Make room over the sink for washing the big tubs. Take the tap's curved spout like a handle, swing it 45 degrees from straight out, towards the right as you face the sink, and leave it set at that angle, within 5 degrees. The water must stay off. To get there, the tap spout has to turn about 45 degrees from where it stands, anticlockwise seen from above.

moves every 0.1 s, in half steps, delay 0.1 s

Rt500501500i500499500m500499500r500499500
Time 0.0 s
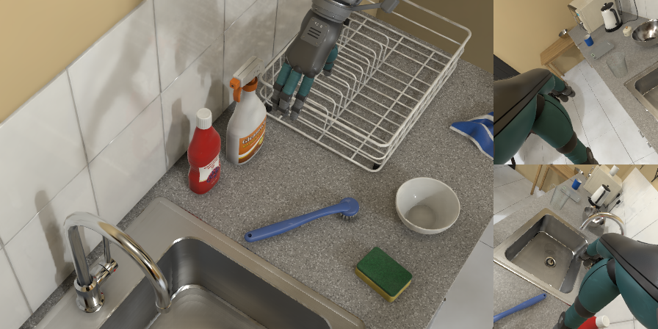C554 R537749468501600500443501418096t515488623i521606624m504606625r487607622e589660559 L587707349499600500558500582096t515512623i521394624m504394625r487393622e680707367

R491500488500500503500t500512501i500488501m500488500r500488500e485508497
R478500469502498507500t500511501i500486501e460522493
R464498448503498512500t500514501i500487501m500488500r500489500e441526479
R453496433503498517500t500511500i500495500m500489500r500489500
R445498422501498518500t500511501i500495500m500497500r500493500
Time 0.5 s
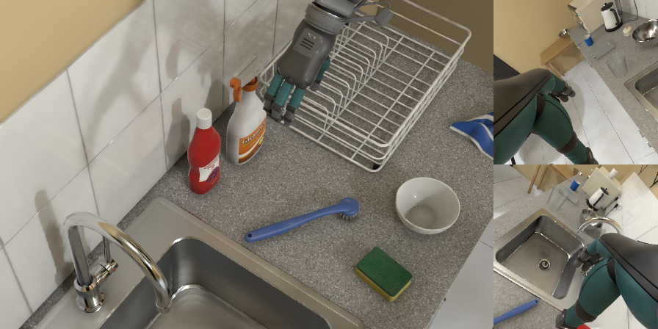C554 R530748458493600502444498417071t515504625i521590626m504591625r488591622e578664554 L587707349499600500558500582096t515512623i521394624m504394625r487393622e680707367

R440498416503498520500t500504500m500496500
R439498415505498521500t500503500i500499500r500498500
R437496414503498522500t501515498i500493500m500494499
R437498411503498522500t500499500i500500499m500499500
R435498412503498522500i500499500m500499500
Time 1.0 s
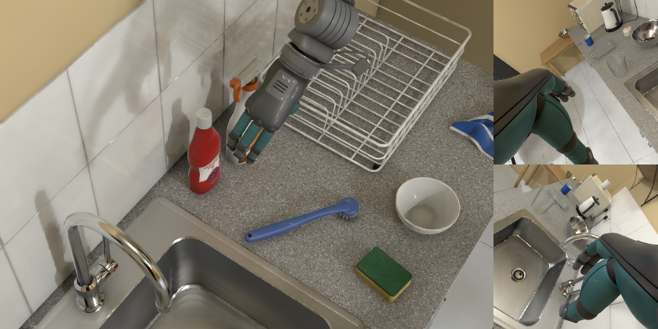C554 R513748435474597506447491416052t516517624i521583625m504585625r488586622e559672536 L587707349500600500558500582096t515512623i521394624m504394625r487393622e680707367

R435498412503496522500i500502500
R437496411503496522500
R438496409503496522500
R439498408502496524500
R439498410503496522500e483522405
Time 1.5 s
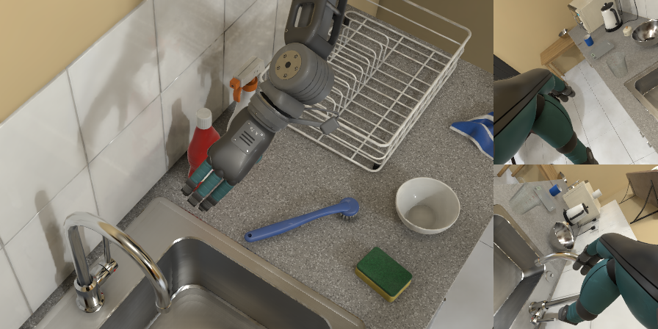C554 R495747412456589508451484414062t515508625i521585625m504586625r488586622e554669507 L587707349499600500558500582096t515512623i521394624m504394625r487393622e680707367

R441498414503496522500e483534415
R441506424503496520500e491534418
R446516435503496517500e491542428
R447526454502496511500e489548447
R450536473e491544458
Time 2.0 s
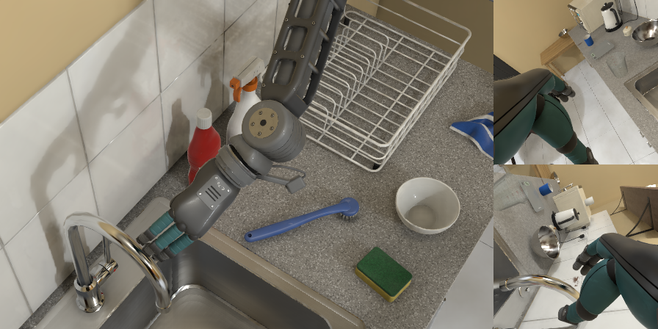C554 R479750394443582509456480412062t515508625i521585625m504586625r488586622e551680488 L588707349499600500558500582096t515512623i521394624m504394625r487393622e680707367

R460538487e494536468
R469536495e495530479
R477532501
R482526501
R489516502
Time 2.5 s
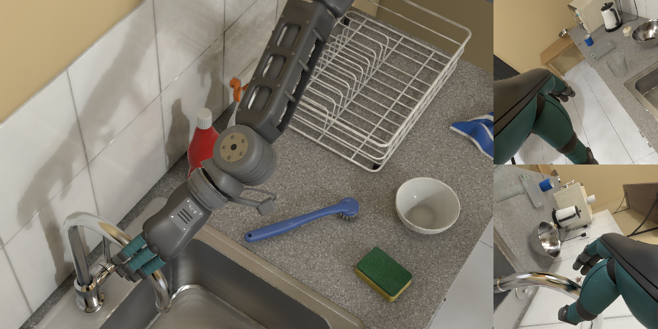C554 R471759392442581509457479412062t515508625i521585625m504586625r488586622e549687482 L587707349499600500558500582096t515512623i521394624m504394625r487393622e680707367

hold
hold
Ri500499500m500499500r500499500
Rt500511500i500488500m500488500r500488500
hold
Rt500510500i500488500m500488500r500488500
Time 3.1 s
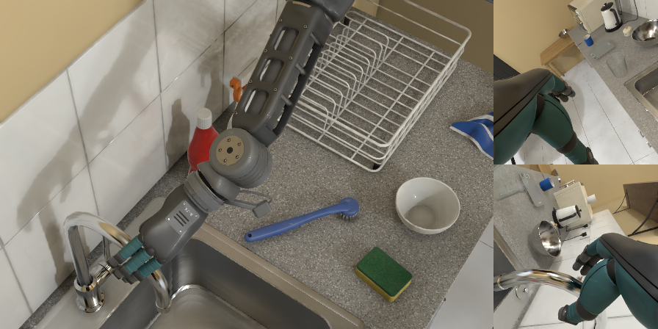C554 R471760392442581509457479412050t515513625i521579626m504579625r488580622e549688482 L587707349499600500558500582096t515512623i521394624m504394625r487393622e680707367

Rt500510500i500488500m500488500r500488500
Rt500510500i500488500m500488500r500488500
Rt500511500i500488500m500488500r500488500
Rt500511500i500494500m500495500r500494500
Rt500502500i500499500m500499500r500496500
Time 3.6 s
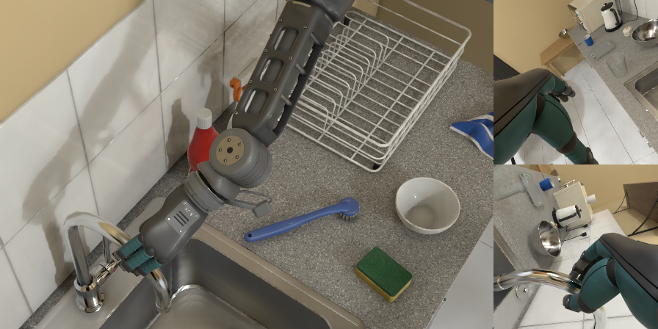C554 R471760392442581509457479412019t515528625i521561626m504562626r487562622e549688482 L587707349499600500558500582096t515512623i521394624m504394625r487393622e680707367

Rt501514495i499492497m500496498r500496499
Rt503525489i499485494m500492496r500495498
R501500508500496500500t503527489i499485494r501494498
R509496519500488500500t503527489i500485494r501494498
R513494532500478500500t504531487i499483493m501492497
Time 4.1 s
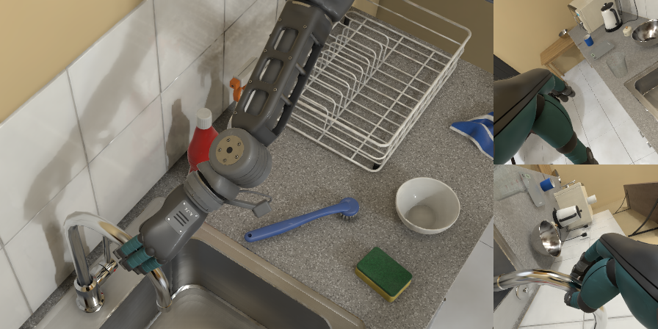C554 R471760393442581508460479411015t515530624i521560625m504560625r487561622e549687485 L588707349499600500558500582096t515512623i521394624m504394625r487393622e680707367

R517494540500472500500t504532486i499482492m501491496r501493497
R515494543500468500500
R514494545499468502500t503530487i500483493
R511494546497468500500t503529488m500492497r500494498
R508494546498468499500i500484494
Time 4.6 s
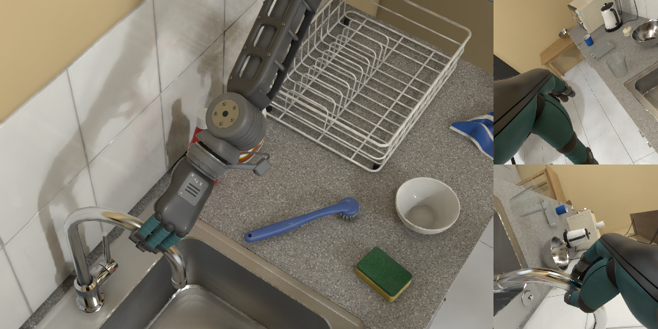C554 R476760403442581491486479403014t516531624i521559625m504560625r488561622e547685502 L588707349499600500558500582096t515512623i521394624m504394625r487393622e680707367

R505494544500468500500t502528489i499485494r500494498
R501494546500468500500t502527489
R500494547500468500500t502526490i498486495m500493497
R497494548500468500500t502525491i499486495
R495494544500470500500t502524491
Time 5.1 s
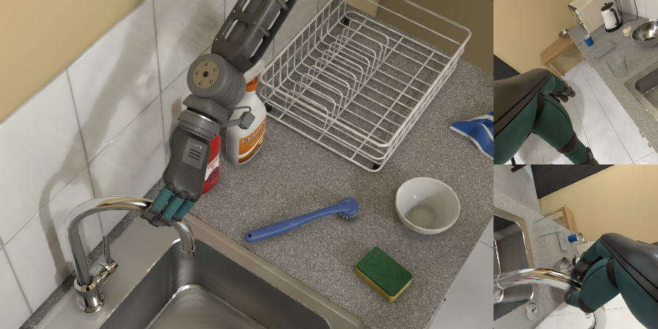C554 R478760415448581474516479403014t515531624i520560625m504560625r487561622e549679507 L588707349499600500558500582096t515512623i521394624m504394625r487393622e680707367

R491494538500474500500
R494494525500482500500t501523491i500487495m501494497
R496494512t501523492
hold
Rt501525491
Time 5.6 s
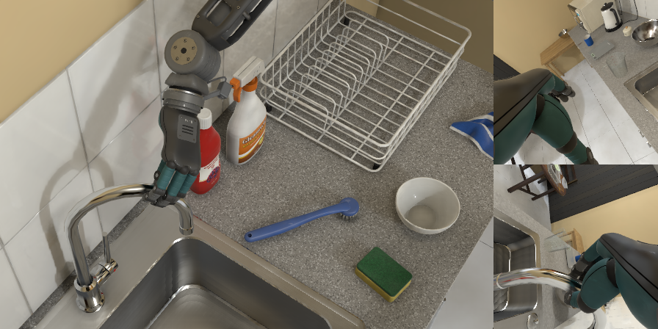C554 R477760422453581466532479408015t516530624i522559625m505560625r487561622e549679508 L588707349499600500558500582096t515512623i521394624m504394625r487393622e680707367

Rt501524491
Rt500512497i499494498m500497499r500497499
Rt500499500i500501500m500501500r500501500
Rt500498500i500503500m500503500r500503500
Rt500496500i500504500m500504500r500505500
Rt499490500i500513500m500510500r500510500
Rt499477499i500523500m500518500r500522500
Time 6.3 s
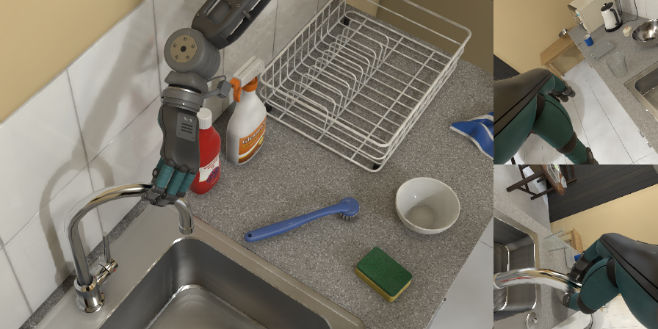C554 R476759422453581466532479407023t516526624i522563625m505564625r487565622e549679508 L587707349499600500558500582096t515512623i521394624m504394625r487393622e680707367

Rt499482499m500516500
Rt500490500i499512500m500514500
R500502500t500499500
hold
R506490505
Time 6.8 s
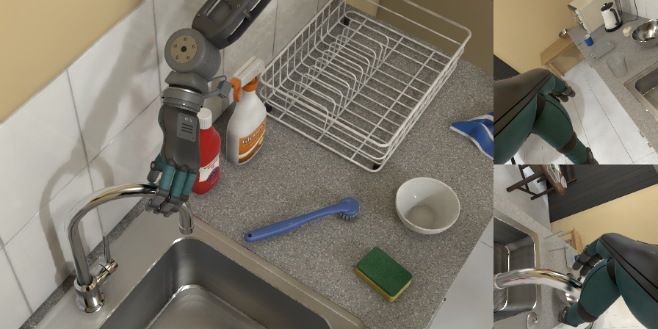C554 R477760422453581466532479407063t515507624i521586626m504585625r487586622e549679508 L587707349499600500558500582096t515512623i521394624m504394625r487393622e680707367

R516472512
R529450521
R540430530
R543424532
R542430531
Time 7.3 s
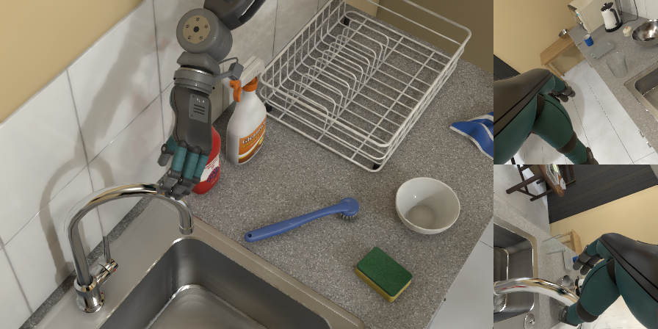C554 R484748427452581466531479407063t515508624i521586626m504585625r487586622e556667517 L587707349499600500558500582096t515512623i521394624m504394625r487393622e680707367

R534444525
R524458518
R513476510
hold
hold
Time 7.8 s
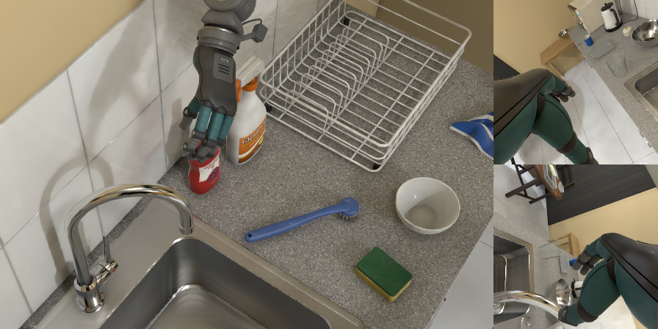C554 R490736432453581466531479407063t515508624i521586626m504585625r487586622e563659521 L587707349499600500558500582096t515512623i521394624m504394625r487393622e680707367

hold
hold
hold
hold
hold
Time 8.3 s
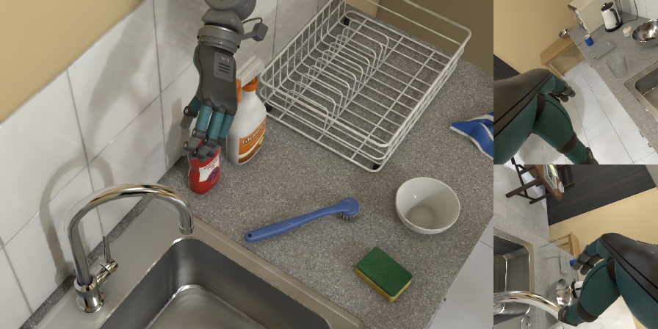C554 R490736432453581466531479407063t515508624i521586626m504585625r487586622e563659521 L587707349499600500558500582096t515512623i521394624m504394625r487393622e680707367

hold
hold
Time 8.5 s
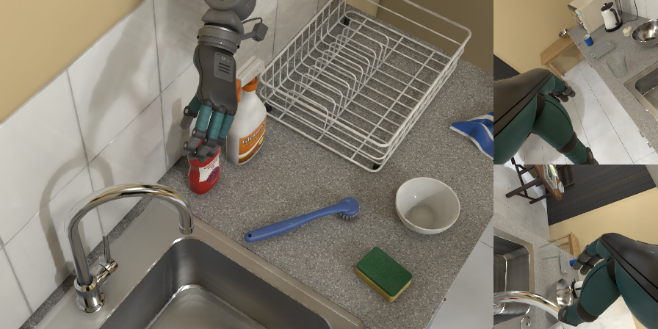C554 R490736432453581466531479407063t515508624i521586626m504585625r487586622e563659521 L587707349499600500558500582096t515512623i521394624m504394625r487393622e680707367

hold
hold
hold
hold
hold
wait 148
done
